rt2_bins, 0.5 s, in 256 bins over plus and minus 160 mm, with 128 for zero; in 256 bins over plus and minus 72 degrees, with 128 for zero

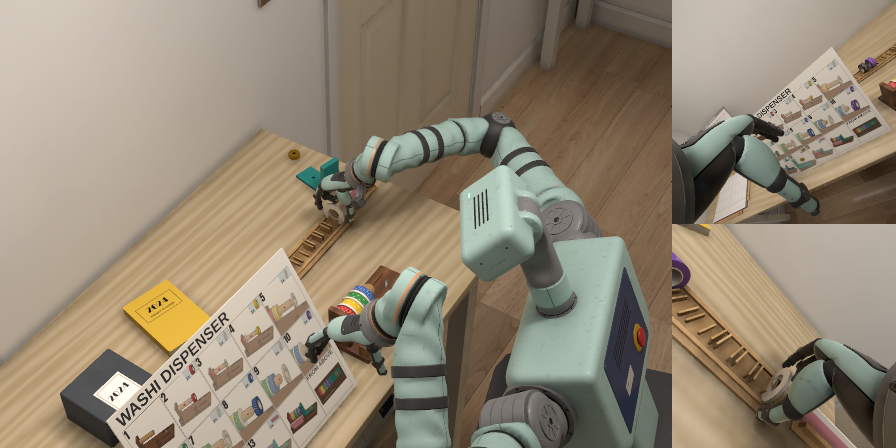R 624 -263 38, 0 0 -100, 97 -25 0, 39, tips 13 4 105, 13 75 105, 5 36 62. L 404 299 317, 0 0 -100, -100 0 0, 81, tips 13 10 103, 18 -89 104, 3 -90 105. Base. Camera 92 1209 1533, 24 -67 -70, -95 -33 -1

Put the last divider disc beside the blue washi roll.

0 129 129 128 128 128 128 209 128 136 128 128 119 128 128 128 128 128 128 128 128 128 128 0 128 128 128 128 128 128 128 128 128 128 128 128
